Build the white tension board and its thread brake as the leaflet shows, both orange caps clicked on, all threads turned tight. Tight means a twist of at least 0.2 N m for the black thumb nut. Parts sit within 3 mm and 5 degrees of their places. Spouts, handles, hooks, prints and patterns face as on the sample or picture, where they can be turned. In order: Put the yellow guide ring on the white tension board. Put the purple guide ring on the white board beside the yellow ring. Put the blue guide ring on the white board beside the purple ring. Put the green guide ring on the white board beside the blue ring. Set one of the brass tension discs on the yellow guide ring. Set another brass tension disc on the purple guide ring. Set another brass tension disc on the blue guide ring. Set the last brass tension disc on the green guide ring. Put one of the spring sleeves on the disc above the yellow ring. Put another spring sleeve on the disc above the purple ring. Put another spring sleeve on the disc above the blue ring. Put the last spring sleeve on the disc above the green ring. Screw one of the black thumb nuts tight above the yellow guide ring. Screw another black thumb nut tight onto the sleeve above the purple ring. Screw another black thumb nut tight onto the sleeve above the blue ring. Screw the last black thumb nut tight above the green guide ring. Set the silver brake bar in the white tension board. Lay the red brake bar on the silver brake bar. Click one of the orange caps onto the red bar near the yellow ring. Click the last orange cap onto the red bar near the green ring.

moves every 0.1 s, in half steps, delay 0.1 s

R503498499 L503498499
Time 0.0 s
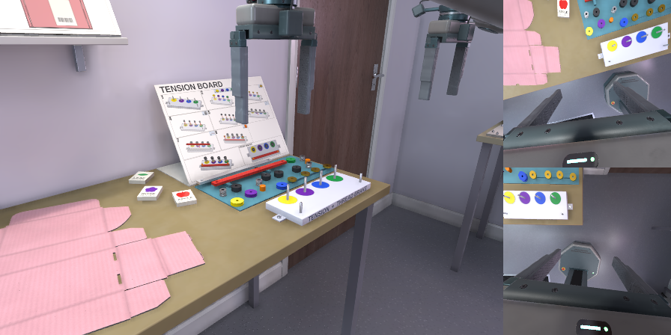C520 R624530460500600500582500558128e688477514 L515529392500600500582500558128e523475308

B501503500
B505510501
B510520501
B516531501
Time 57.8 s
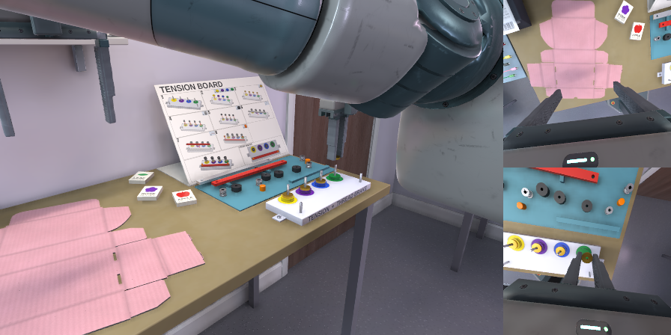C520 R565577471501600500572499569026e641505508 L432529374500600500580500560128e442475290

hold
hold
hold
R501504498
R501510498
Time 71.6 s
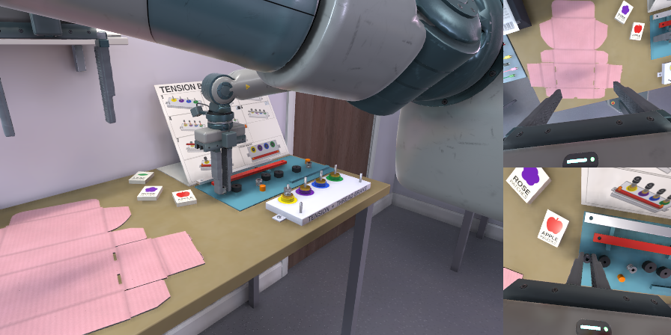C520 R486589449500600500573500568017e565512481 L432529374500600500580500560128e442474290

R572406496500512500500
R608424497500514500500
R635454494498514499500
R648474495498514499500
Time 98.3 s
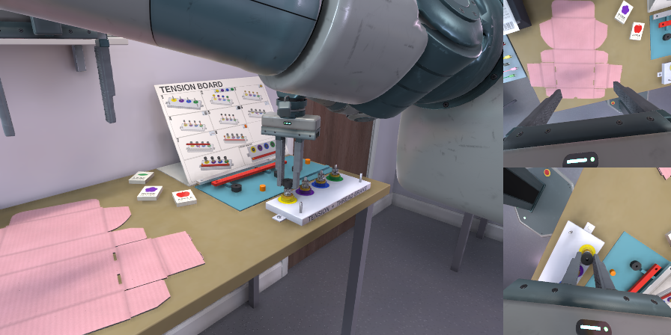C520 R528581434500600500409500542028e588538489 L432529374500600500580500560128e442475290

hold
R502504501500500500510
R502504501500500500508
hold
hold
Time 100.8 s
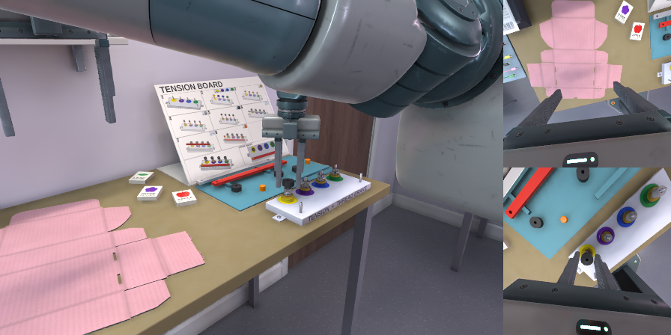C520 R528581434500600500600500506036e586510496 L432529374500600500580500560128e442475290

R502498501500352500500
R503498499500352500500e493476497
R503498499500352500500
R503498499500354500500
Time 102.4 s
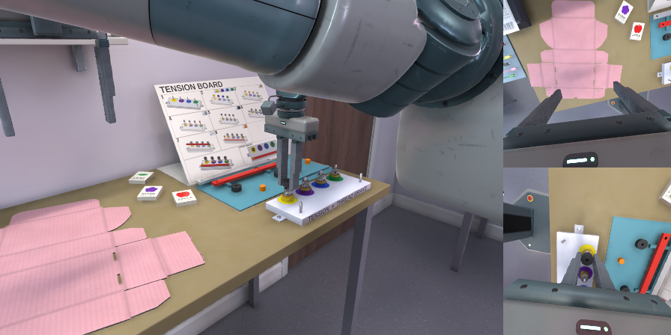C520 R528581434500600500435500576028e585502496 L432529374500600500580500560128e442475290

R502498501500526500500
R502498501500570500500e500504500
R502498501500612500500
R502498501500636500500
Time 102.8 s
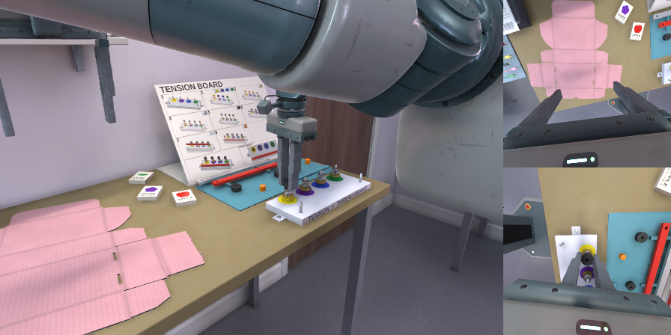C520 R528581434500600500460500592028e585503496 L432529374500600500580500560128e442475290

R503498499500644500500
R503498499500646500500
R503498499500646500500
R503498499500646500500e502512501
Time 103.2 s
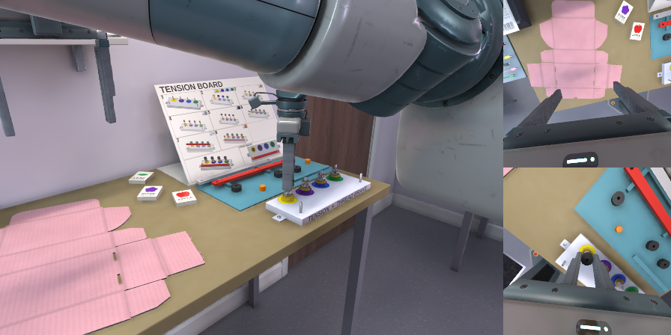C520 R528581434500600500540500592028e586506496 L432529374500600500580500560128e442475290

R503498499500646500500
R503498499500646500500
R503498499500648500500
R503498499500648500500
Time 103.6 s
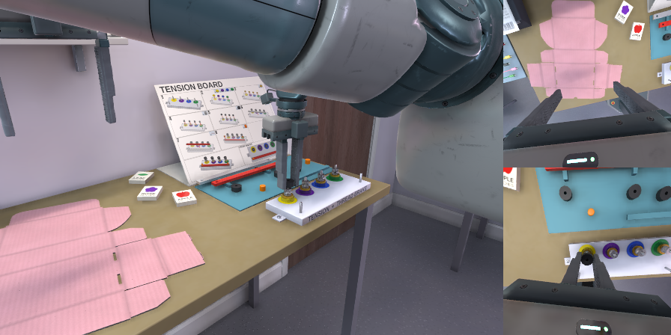C520 R528581434500600500595500532028e586508496 L432529374500600500580500560128e442475290

R503498499500648500500
R503498499500646500500
R503498499500646500500
R503498499500646500500
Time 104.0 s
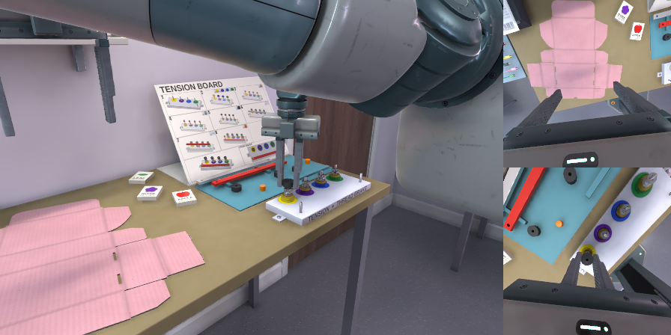C520 R528581434500600500592500460028e586511496 L432529374500600500580500560128e442475290

R503498499500648500500
R503498499500648500500e503520499
R503498499500648500500
R503498499500646500500
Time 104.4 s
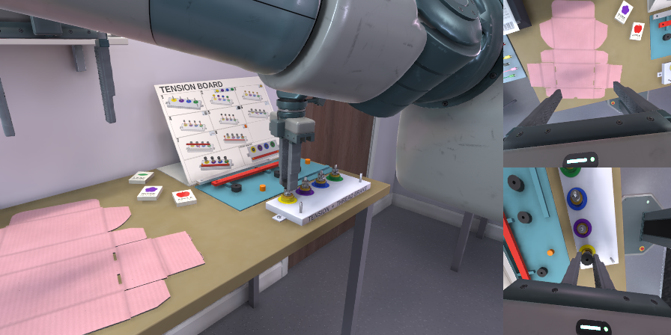C520 R528581434500600500532500405028e587515495 L432529374500600500580500560128e442475290

R502498501499646502500
R502498501499646502500
R502498501499648502500
R502498501499648502500
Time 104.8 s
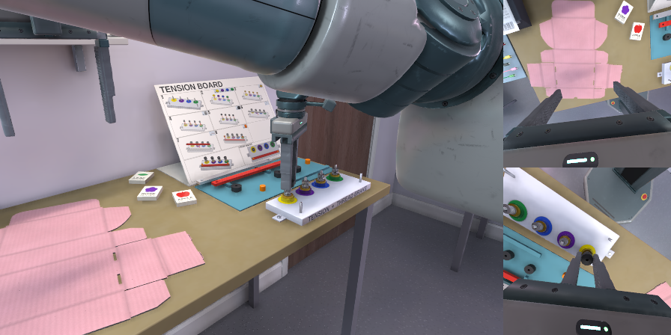C520 R528581434500600500442501418028e587520494 L432529374500600500580500560128e442475290

R502498501499648502500e502526494
R502498501499646502500
R502498501499646502500
R502498501502646501500
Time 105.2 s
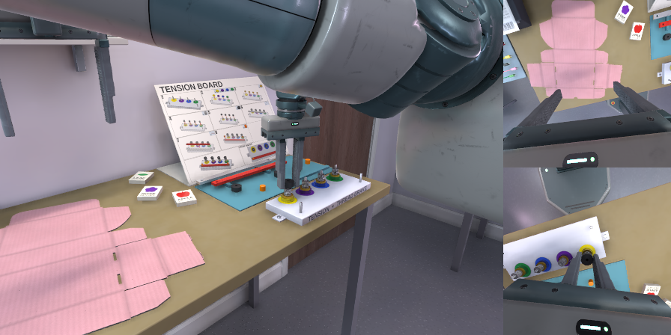C520 R528581434500600500401500488028e588524494 L432529374500600500580500560128e442475290

R502498501502622501500
R502498501502578501500
hold
hold
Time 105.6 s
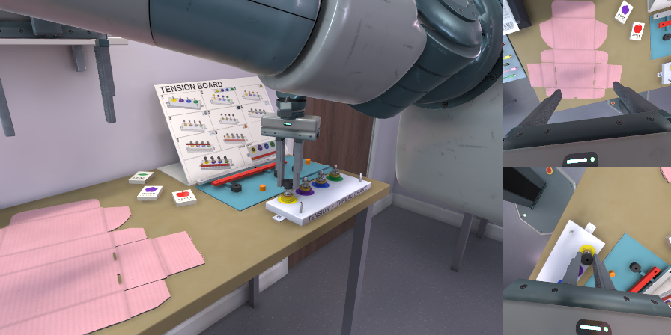C520 R528581434500600500409500541028e588528493 L432529374500600500580500560128e442475290

hold
hold
R502498501500500500510
R502498501500500500508
hold
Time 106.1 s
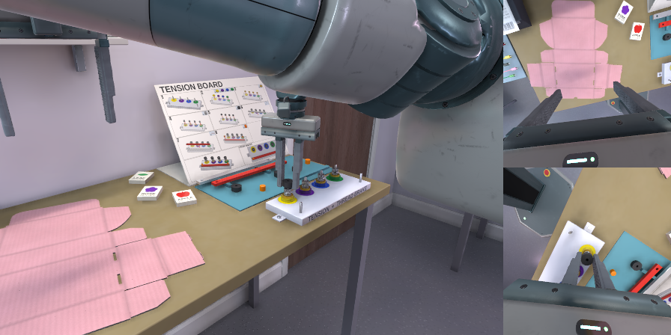C520 R528581434501600500409501542038e588528493 L432529374500600500580500560128e442475290

hold
R503498499501492503500
R503498499501454503500
R503498499500408500500
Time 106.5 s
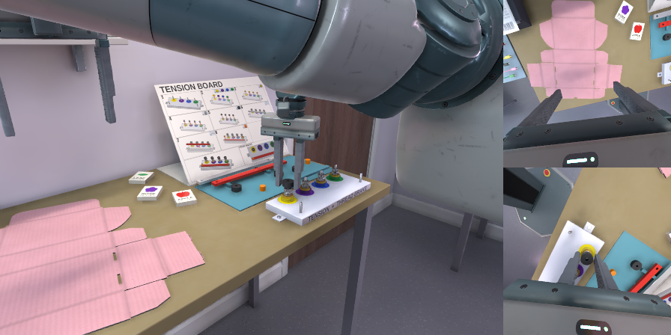C520 R527581435500600500408500540036e588528493 L432529374500600500580500560128e442475290

R503498499500372500500
R503498499500358500500
R503498499500354500500e499468508
R504498501500354500500
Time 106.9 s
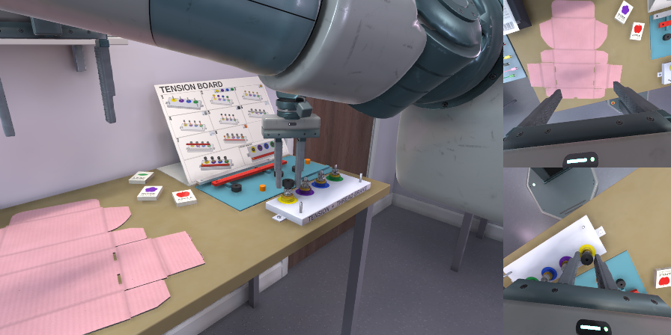C520 R527581434500600500404500473036e587523494 L432529374500600500580500560128e442475290

R504498500500354500500
R503498499500354500500
R503498499500354500500
R503498499500352500500
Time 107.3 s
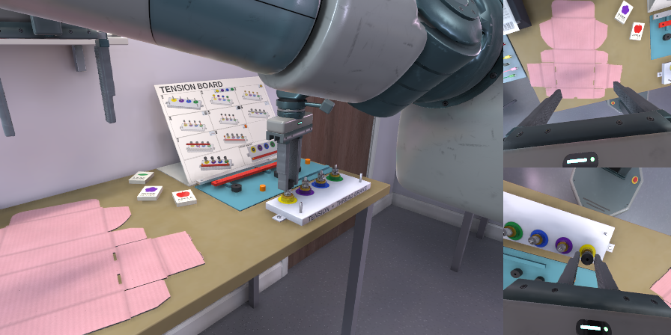C520 R528581434500600500446500416036e587519495 L432529374500600500580500560128e442475290

R502498501500352500500e498468506
R503500499500352500500
R502498501500354500500
R503498499498354499500
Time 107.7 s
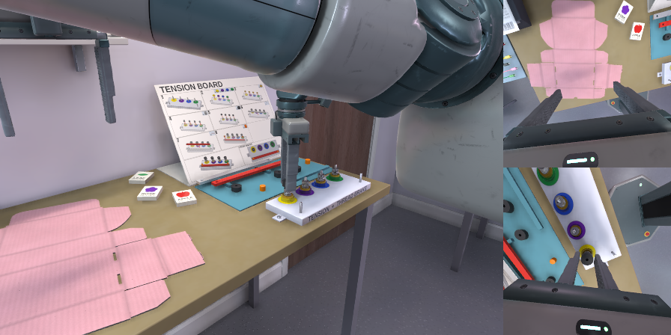C520 R528581435500600501527501404036e586515495 L432529374500600500580500560128e442475290

R503498499498354499500
R503498499500354500500
R503498499500354500500
R503498499500352500500
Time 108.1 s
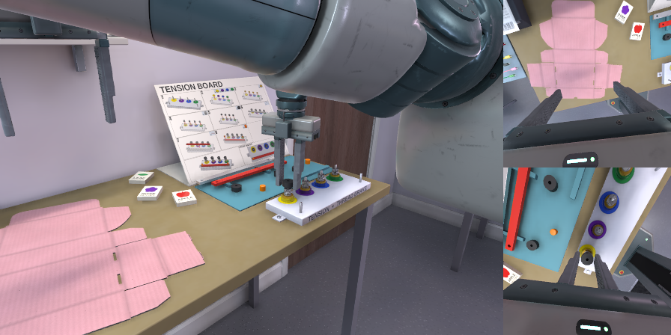C520 R528581434500600500594500465036e586510496 L432529374500600500580500560128e442475290

R502498501500352500500
R502498501500352500500
R504498501500354500500e499480502
R503498499500354500500
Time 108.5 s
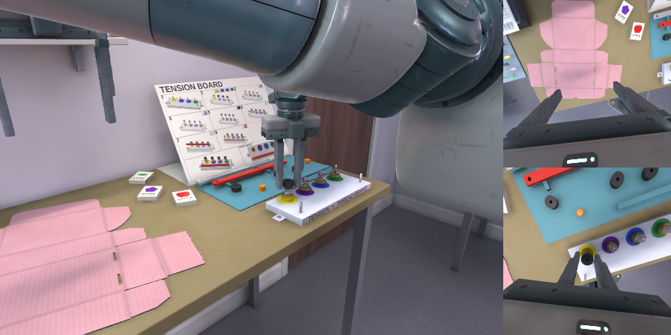C520 R528581435500600500589500546036e586507496 L432529374500600500580500560128e442475290

R503498499500354500500
R503498499500354500500
R503498499500354500500
R503498499500354500500e494480498
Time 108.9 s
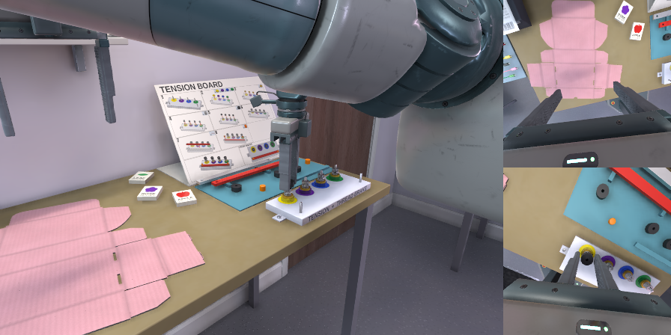C520 R528581434500600500526500597036e586505496 L432529374500600500580500560128e442475290

R502498501500352500500
R502498501500360500500
R503500499500400500500
R503498499500444500500
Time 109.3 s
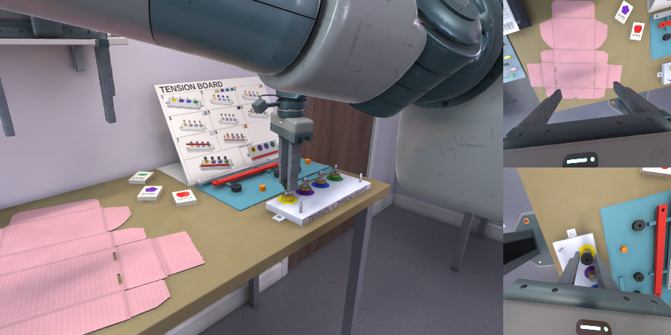C520 R527581435500600500455500589036e585502496 L432529374500600500580500560128e442475290

hold
R503498499500496500464
hold
hold
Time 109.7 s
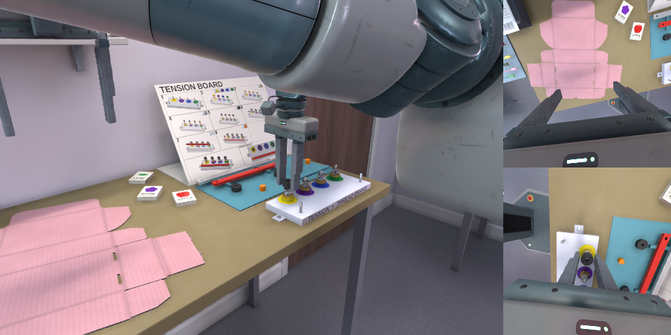C520 R528581434500600500435500576028e585501496 L432529374500600500580500560128e442475290

hold
R502500501500508500500
R502500501500546500500
R502500501500590500500
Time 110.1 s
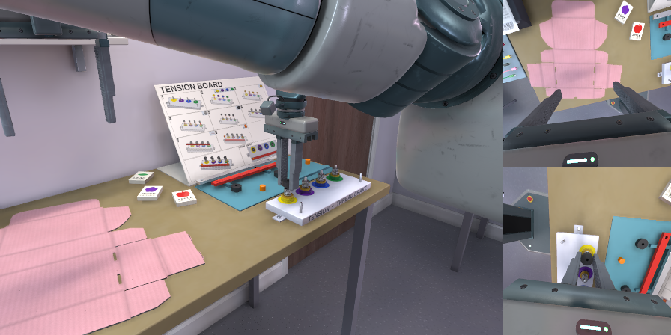C520 R528581434500600500437500577028e585501496 L432529374500600500580500560128e442475290

R502500501502626501500
R502500501502642501500
R503500499500646500500e502512501
R503500499500646500500
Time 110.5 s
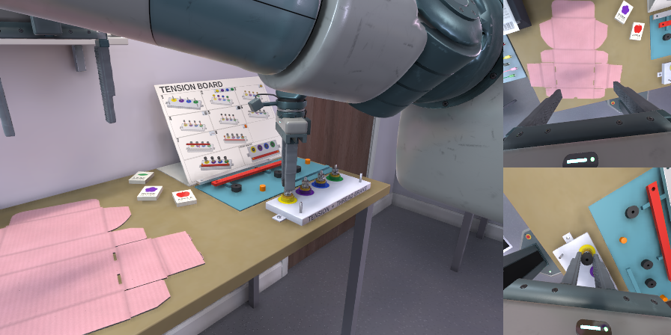C520 R528581434500600500500500600028e585504496 L432529374500600500580500560128e442475290

R503500499500646500500
R503500499502646501500
R503500499502648501500
R503500499500648500500
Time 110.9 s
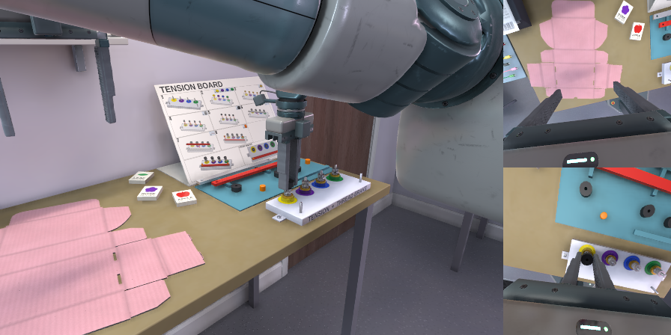C520 R528581435500600500574500568028e586506496 L432529374500600500580500560128e442475290

R503500499500648500500
R503500499500646500500
R503500499500646500500
R503500499500646500500
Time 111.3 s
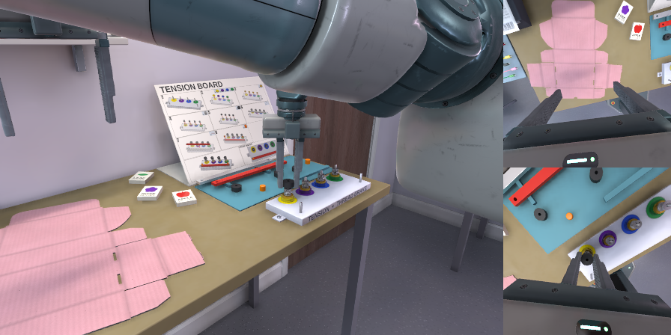C520 R528581435500600500598500480028e586510496 L432529374500600500580500560128e442475290

R503500499500646500500e501518498
R503500499500648500500
R503500499500648500500
R503500499500648500500
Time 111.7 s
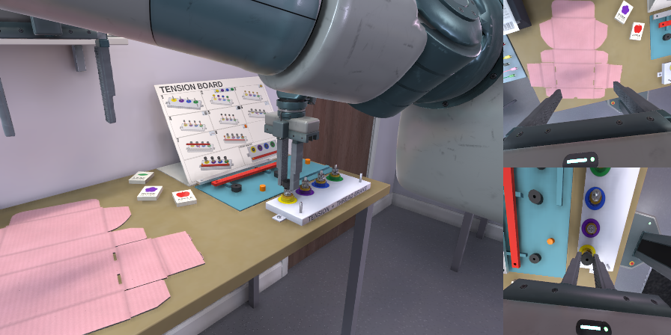C520 R528581435500600500560500420028e587513496 L432529374500600500580500560128e442475290

R503500499500646500500
R500500500500646500500
R500500500500646500500
R502500501500648500500
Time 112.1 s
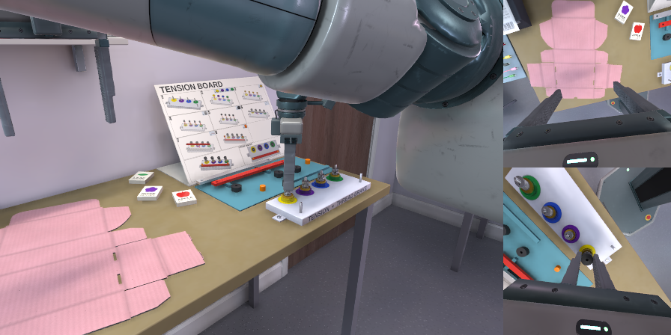C520 R528581434500600500481500402028e587517495 L432529374500600500580500560128e442475290

R502500501500648500500
R502500501500648500500
R502500501500646500500e502524494
R502500501502646501500
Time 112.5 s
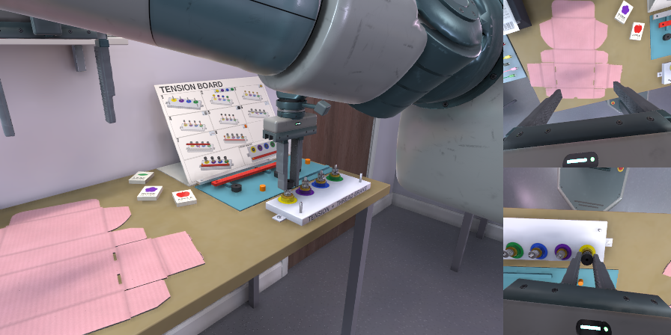C520 R528581434500600500414500449028e587522494 L432529374500600500580500560128e442475290

R502500501502646501500
R502500501502640501500
R502500501500600500500
R502500501500556500500
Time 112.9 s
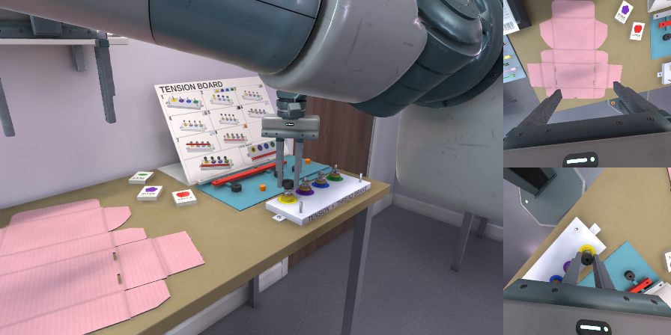C520 R528581434500600500404500527028e588526493 L432529374500600500580500560128e442475290

hold
hold
hold
hold
R502500501500500500510
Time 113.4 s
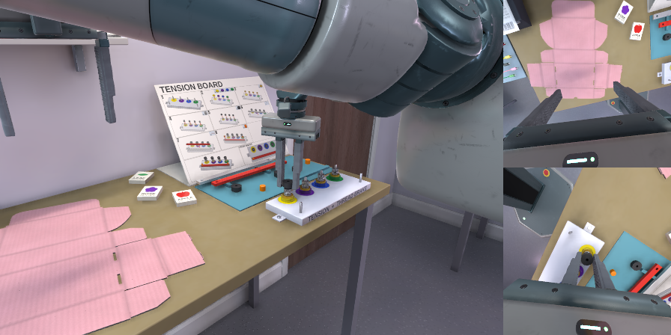C520 R528581434500600500409500542028e588528493 L432529374500600500580500560128e442475290

R502500501500500500508
hold
hold
R504496500500474500500
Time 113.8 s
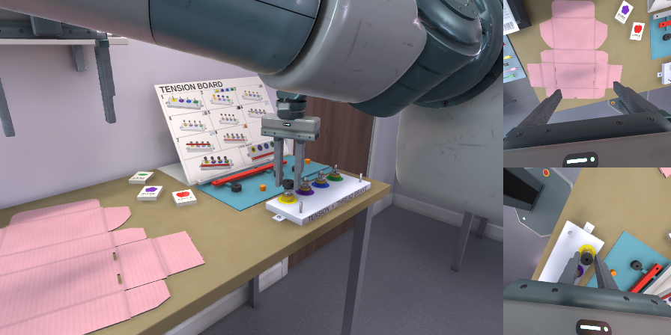C520 R527582435500600500409500542036e588528493 L432529374500600500580500560128e442475290

R504496500500430500500
R503498499500388500500
R503498499500364500500
R503500499500356500500
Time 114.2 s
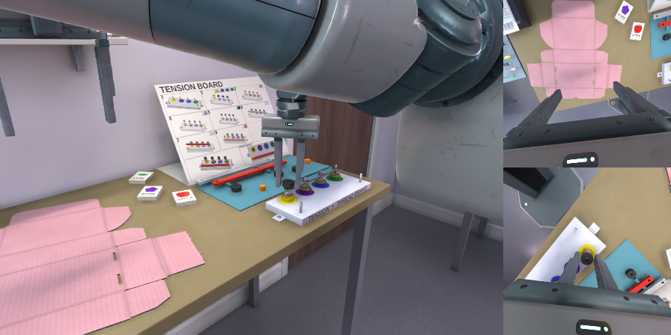C520 R528582435500600500400500504036e588525493 L432529374500600500580500560128e442475290

R502498501500354500500
R503498499500354500500e497466507
R503498499499354502500
R503498499499352502500
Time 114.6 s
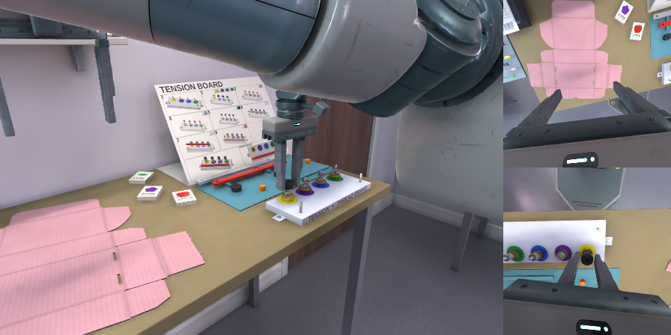C520 R528582435500600500430501429036e587520494 L432529374500600500580500560128e442475290

R503498499500352500500
R502498501500352500500
R503498499500354500500
R502498501500354500500
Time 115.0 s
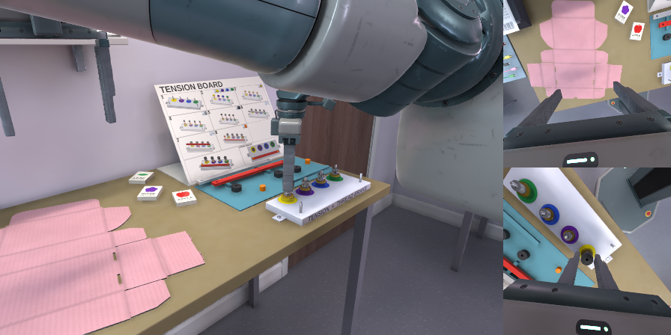C520 R528582434500600500496500400036e587516495 L432529374500600500580500560128e442475290

R503498499500354500500
R503498499500354500500
R503498499500352500500
R503498499500352500500
